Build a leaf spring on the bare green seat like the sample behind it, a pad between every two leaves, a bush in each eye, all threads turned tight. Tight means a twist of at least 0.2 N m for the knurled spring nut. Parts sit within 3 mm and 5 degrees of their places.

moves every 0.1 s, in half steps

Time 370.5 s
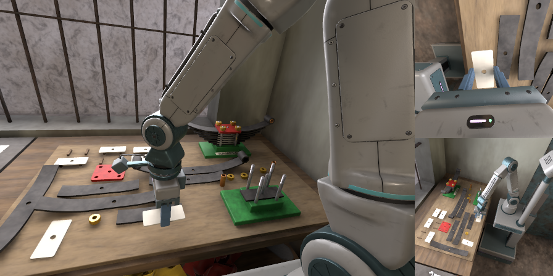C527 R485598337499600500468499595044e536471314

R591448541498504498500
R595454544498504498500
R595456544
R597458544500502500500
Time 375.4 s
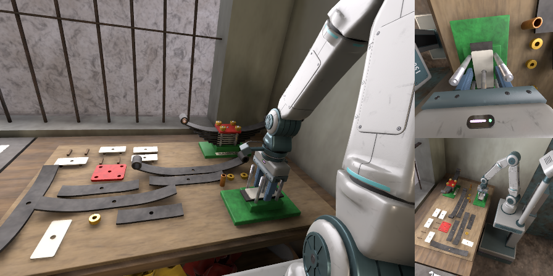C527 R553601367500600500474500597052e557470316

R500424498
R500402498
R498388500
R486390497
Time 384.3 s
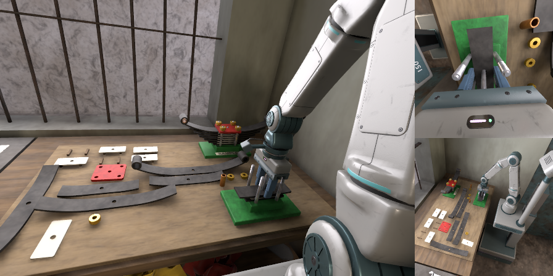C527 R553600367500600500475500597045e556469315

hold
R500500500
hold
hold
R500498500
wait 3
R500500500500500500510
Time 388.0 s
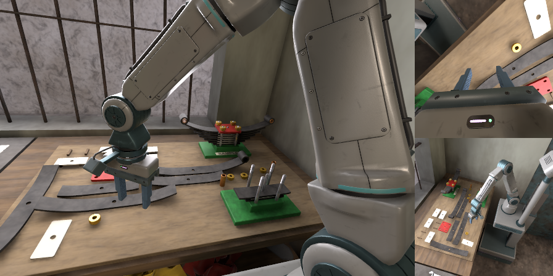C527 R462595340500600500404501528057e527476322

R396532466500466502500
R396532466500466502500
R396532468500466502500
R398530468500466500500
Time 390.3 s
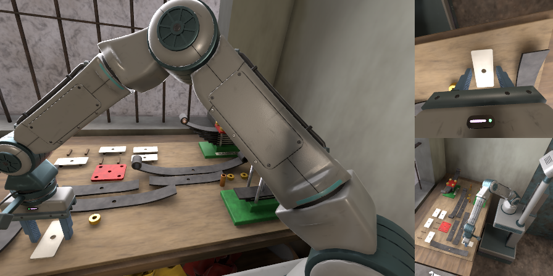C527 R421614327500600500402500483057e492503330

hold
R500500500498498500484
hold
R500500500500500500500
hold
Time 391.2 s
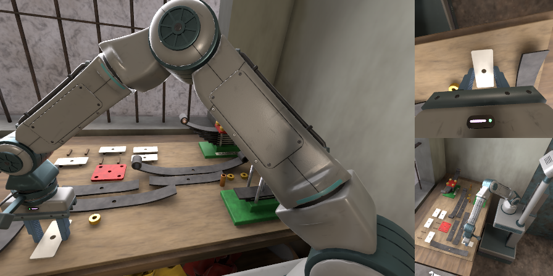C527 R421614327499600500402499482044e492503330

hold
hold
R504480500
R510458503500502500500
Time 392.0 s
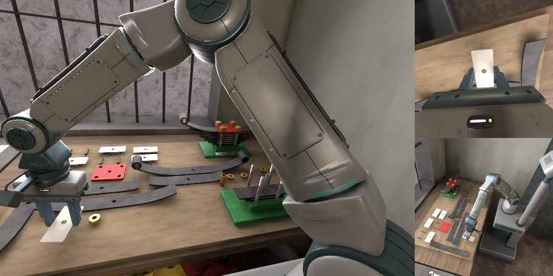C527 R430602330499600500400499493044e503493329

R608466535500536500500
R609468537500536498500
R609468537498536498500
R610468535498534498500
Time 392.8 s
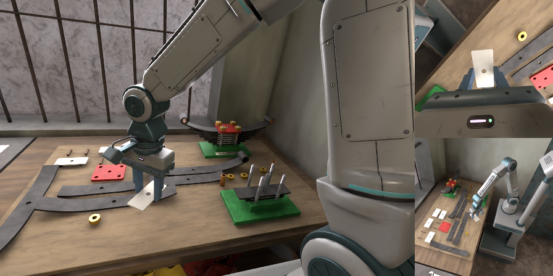C527 R475589344499600500409499542044e536472316

R608468535500536498500
R607466537500536500500
R609466537500536500500
R610468535500534500500
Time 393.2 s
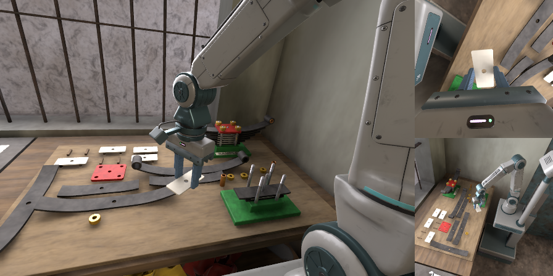C527 R498582350499600500423499564044e546467303

R608468535500534498500
R608468535498536498500
R609468537498536498500
R609468537500536500500
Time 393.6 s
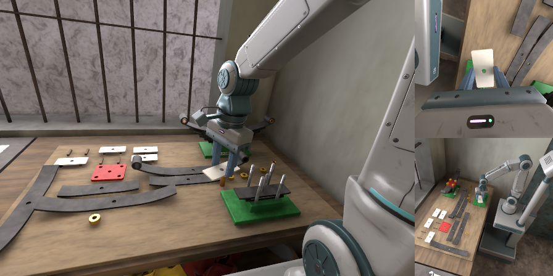C527 R520576357499600500441500581044e551465292

R607468537500534500500
R608468535500534498500
R606478535500534498500
R598494532500532498500
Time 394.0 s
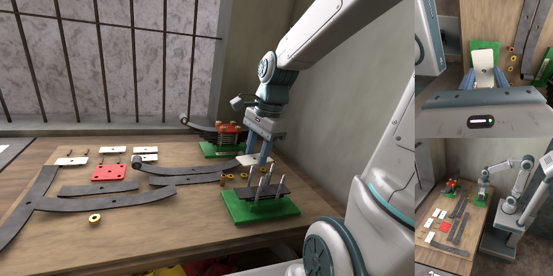C527 R542570364499600500463500593044e553465289

R572522524500524500500
R545544516500514500500
R519546508500506498500
R506532502
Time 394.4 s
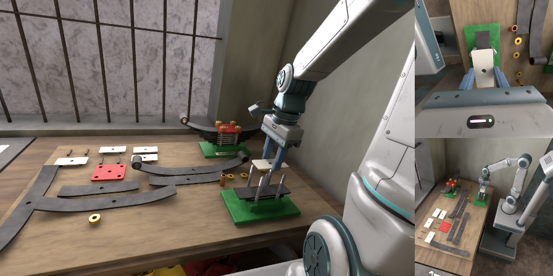C527 R553576367499600500474500597044e555465296

R500516500
hold
hold
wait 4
R500510500
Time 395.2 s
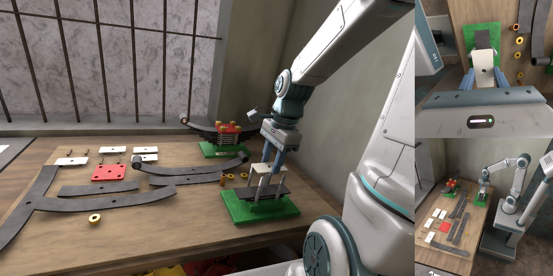C527 R553578367500600500474500597044e555466297

R500522500
R500528500
R500528500
R500528500
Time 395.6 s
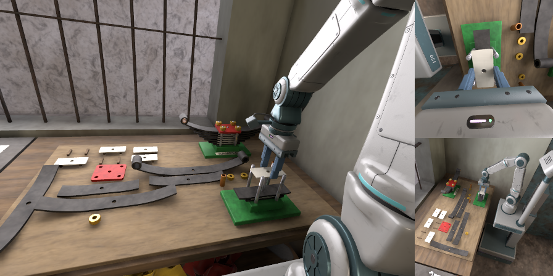C527 R553583367500600500474500597044e555466301

R500534500
R500544500
R500554500
R500552500
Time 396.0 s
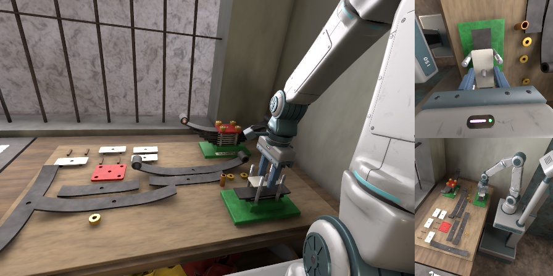C527 R553592367500600500474500597044e556468308

R500544500
R500532500
R500522500
hold
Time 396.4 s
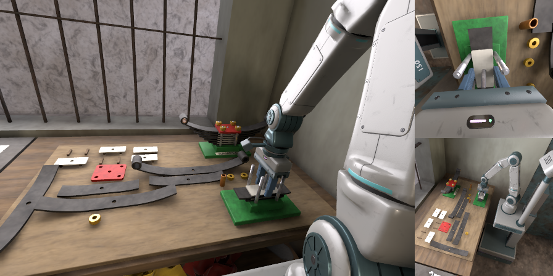C527 R553599367500600500474500597044e557469315

hold
R502502500500502500500
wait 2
R500502500
R500500500
hold
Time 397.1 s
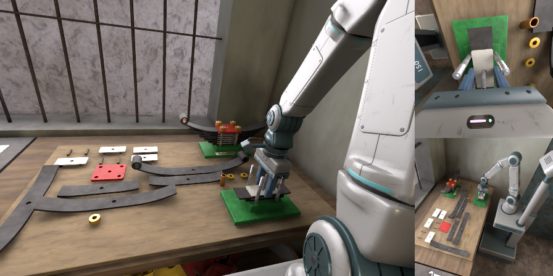C527 R553599367500600500475500597044e557469315

hold
hold
R500500500500500500510
R500500500500500500508
hold
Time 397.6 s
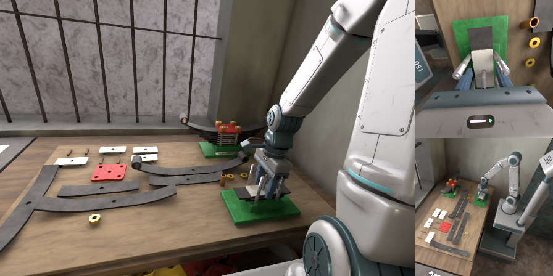C527 R553599367500600500475500597054e557469315

hold
R500498500
R500484500
R500464500
R500434500
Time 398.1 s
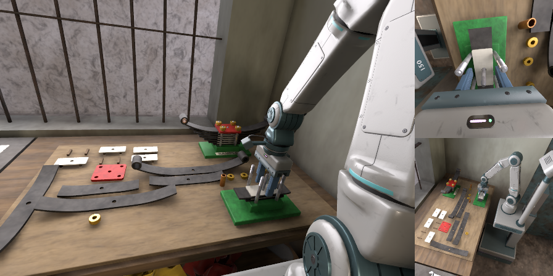C527 R553596367500600500475500597052e556468312

R500408500
R486394499
R470396500
R438426501
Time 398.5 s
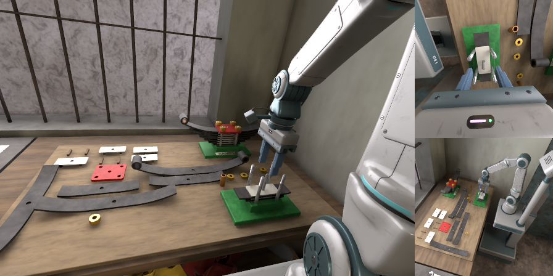C527 R550576367500600500475500597052e554465296

R410464501
R392502501
R388526501500498500503
R388538501
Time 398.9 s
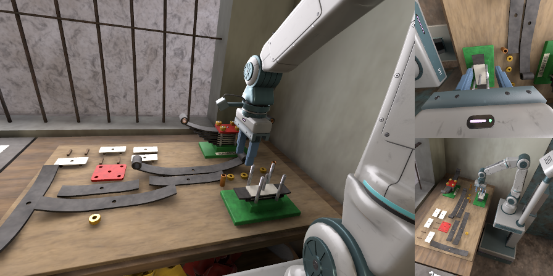C527 R530574368500600500475500597055e552466298

R390540499500500502500
R390540499
R392538501
R390538501
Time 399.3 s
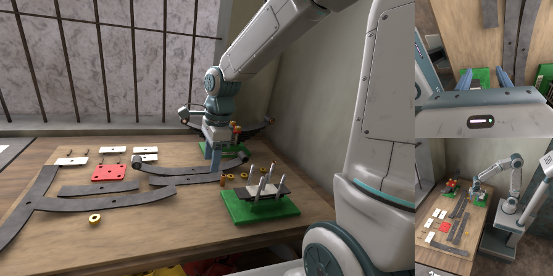C527 R508582368500600500475500597055e547469311

R390538501
R392540501
R392540501
R390538501
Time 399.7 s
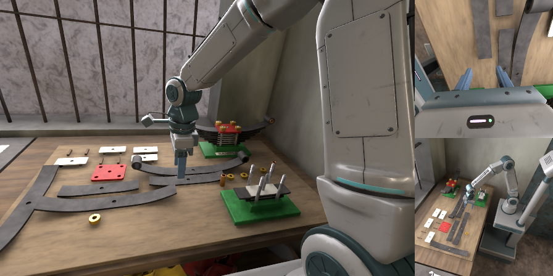C527 R485590369500600500475500597055e536475324

R390538499
R392538499
R392538501
R392538501
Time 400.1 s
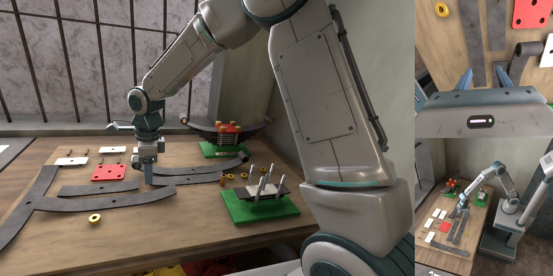C527 R463598369500600500475500597055e522484334

R390540501
R394538499
R398536502500498500500
R412530501
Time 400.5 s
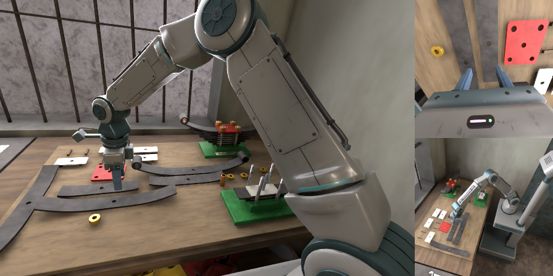C527 R441606370500600500474500597055e506497339

R428526500
R450516500
R468510499
R484506501
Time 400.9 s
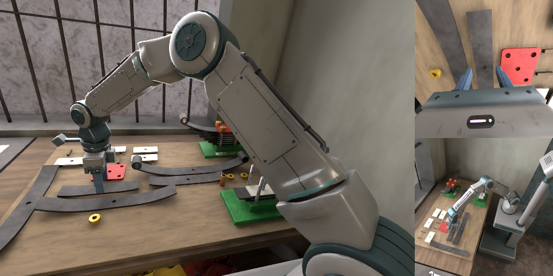C527 R429610370500600500474500596055e498505340

hold
R500500500
R500498500
hold
hold
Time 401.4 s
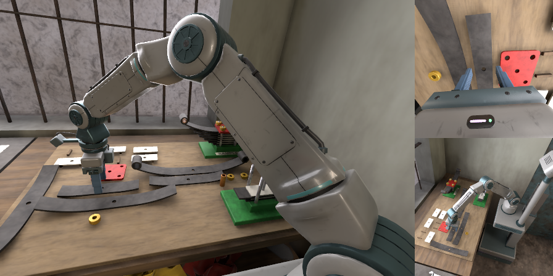C527 R428610370500600500474500596055e498506340

hold
R502508500
R502516500
R502520500
R500516500
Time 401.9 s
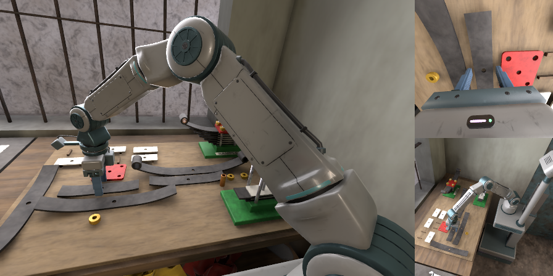C527 R429613370500600500474500596055e497507340

hold
hold
hold
R502500500500500500478
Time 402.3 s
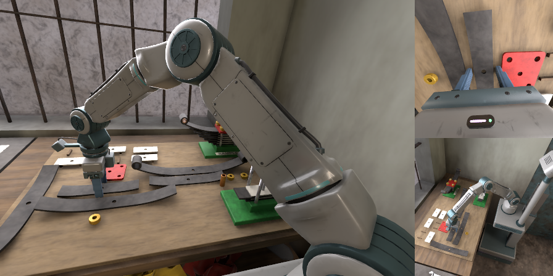C527 R429614370500600500474500596055e497508341

hold
hold
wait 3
R502478500
R506456500
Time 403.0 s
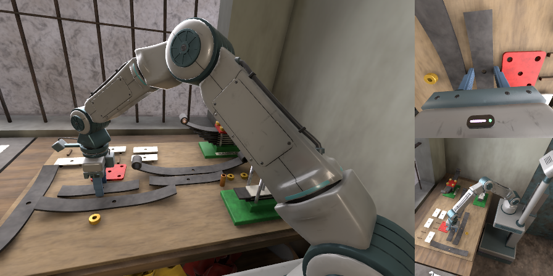C527 R429613370500600500474500596045e497507340

R524426500
R548414498
R578422500
R598442498
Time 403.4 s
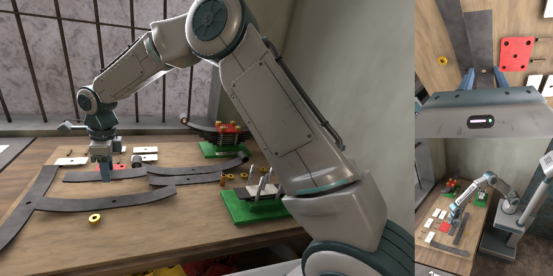C527 R438599370500600500474500596045e507495337

R612460499
R614464499
R614464499
R614464499
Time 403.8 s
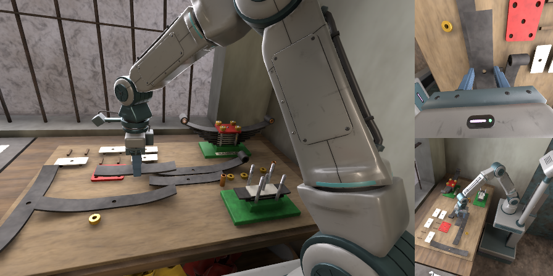C527 R461591370499600500474500596045e523482331

R614466499
R614466499
R614466499500502500500
R614466499
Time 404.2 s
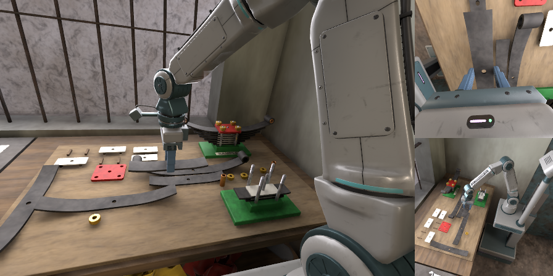C527 R484585369499600500474500597045e538473322

R614466499
R614466501
R614466501
R612466499
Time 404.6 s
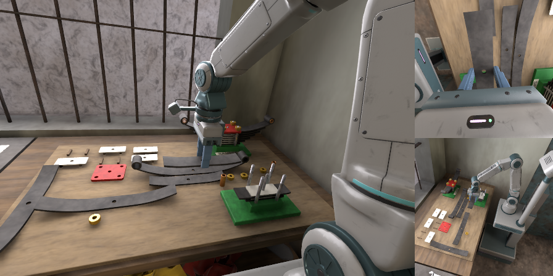C527 R507578368499600500474500597045e548468308

R612466499
R614466499
R614466501
R614468499
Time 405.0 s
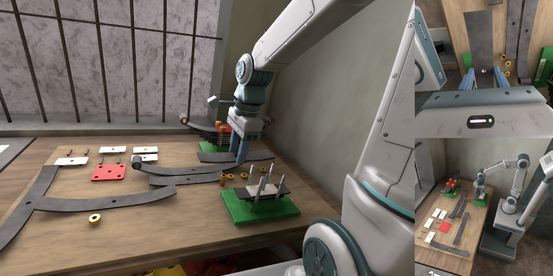C527 R531572368499600500474500597045e552466296

R610478499
R602494500
R574520502
R544540502
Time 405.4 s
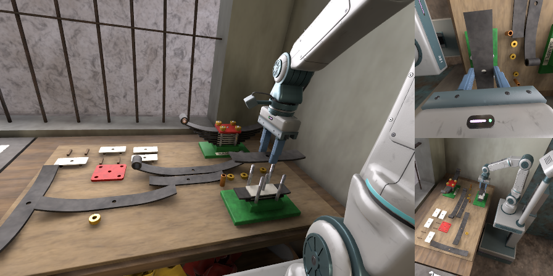C527 R551571367499600500474500597045e554465292

R520542500
R508530501
hold
hold
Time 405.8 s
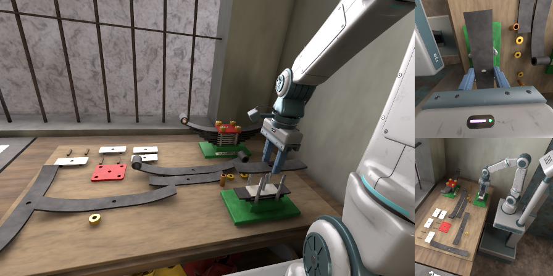C527 R553578367500600500474500597045e555466297

hold
R500498500
hold
hold
hold
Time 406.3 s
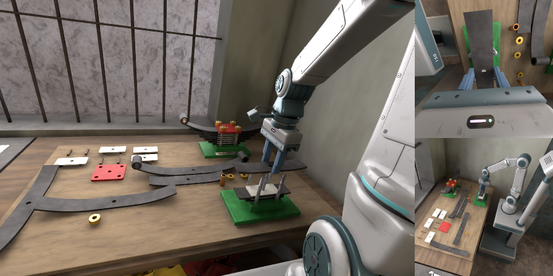C527 R553578367500600500474500597045e555466297

R498508500
R498518500
R498524500
R500524500
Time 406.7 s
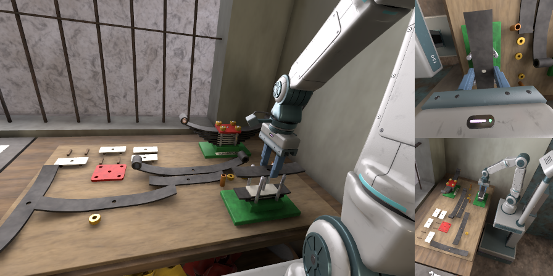C527 R553582367500600500474500597045e555466299

R500526500
R500530500
R500540500
R502548498
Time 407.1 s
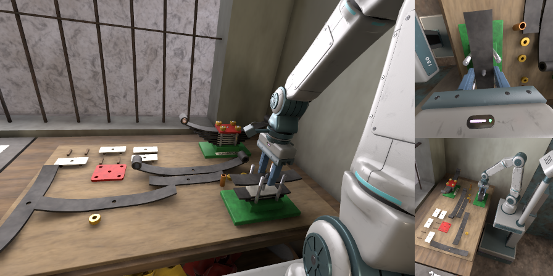C527 R553590367500600500475500597045e556467305

R502548498
R500540500
R498528500
R500516500
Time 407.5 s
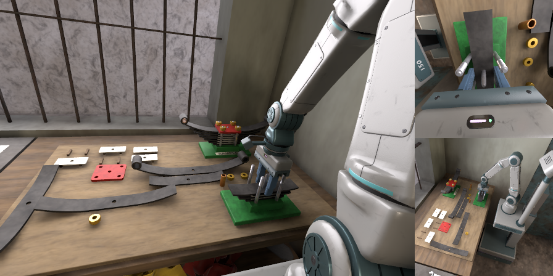C527 R553598367499600500474500597045e556469313

R500506500
hold
R500500500
hold
hold
R500498500
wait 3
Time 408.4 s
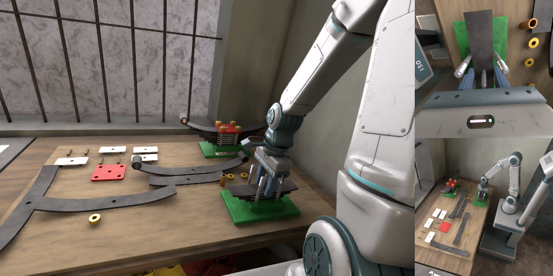C527 R553598367500600500474500597045e556469314

R500500500500500500510
R500500500500500500508
hold
hold
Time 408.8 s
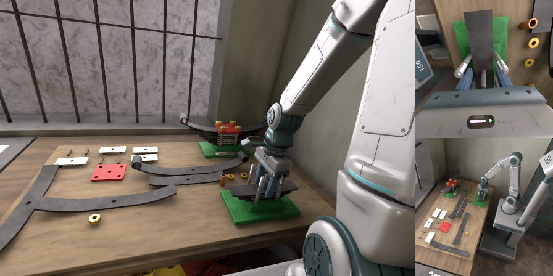C527 R553598367500600500474500597053e556469314

R500492500
R500474500
R500448500
R498418500
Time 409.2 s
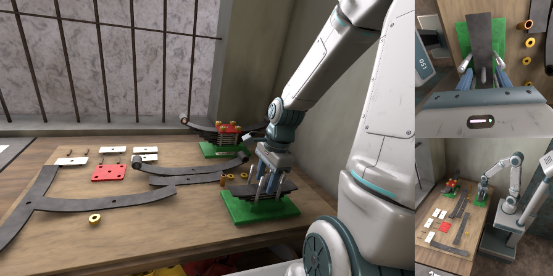C527 R553593367500600500474500597053e556468309

R490398503
R471394512
R448412524
R421448536
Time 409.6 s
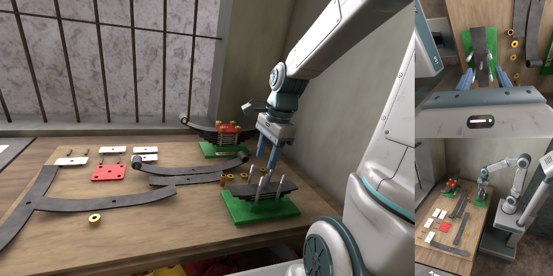C527 R548573370500600500475500597053e554465296

R402486544
R394516548
R394530548500500500503
R396536548
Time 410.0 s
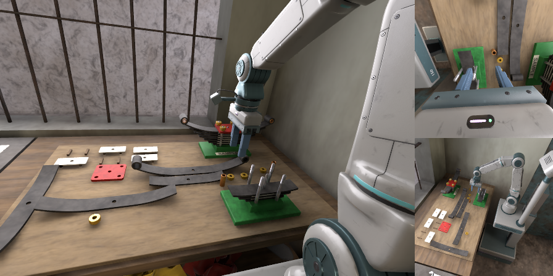C527 R527574379500600500475500597056e551468309

R396538548
R396538548
R396538546
R396536546
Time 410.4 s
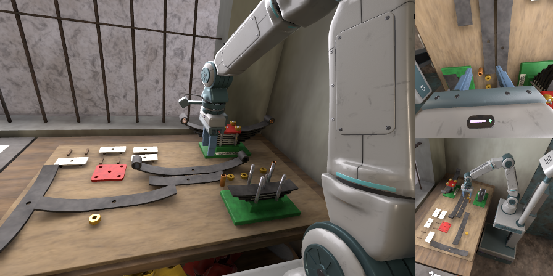C527 R506581389500600499474501597056e544474326

R396536546
R396536548
R398536546
R398536548
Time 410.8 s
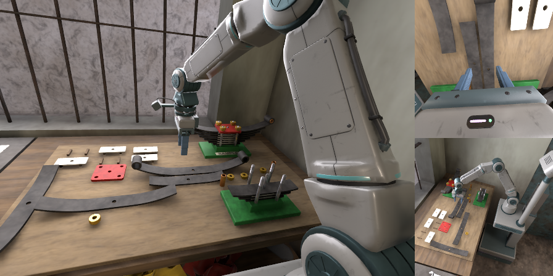C527 R485589399500600499475501597056e532485340

R398536546
R396536548
R398536546
R400538544
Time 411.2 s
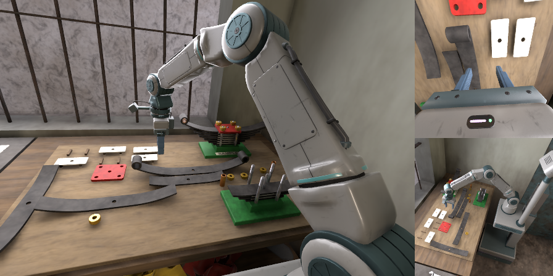C527 R464596409500600499475501597056e519500351

R413540539
R437548529
R464548519
R485540509
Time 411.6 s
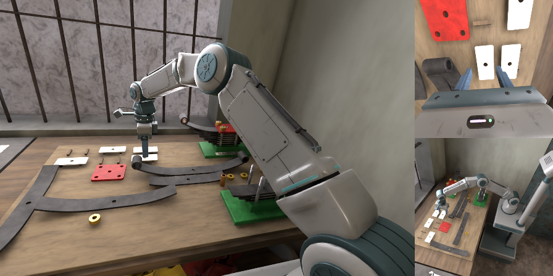C527 R450606416500600500475501597056e508516357

R494524504
R498510500
hold
hold
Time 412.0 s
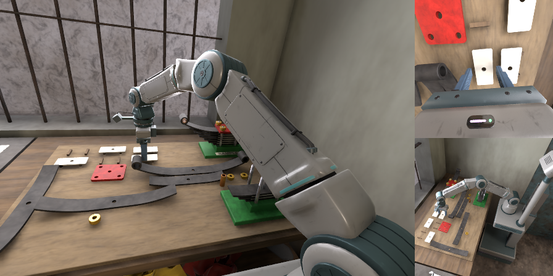C527 R450609416500600500475500597056e507518357

hold
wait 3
R500508500
R500514500
R500518500
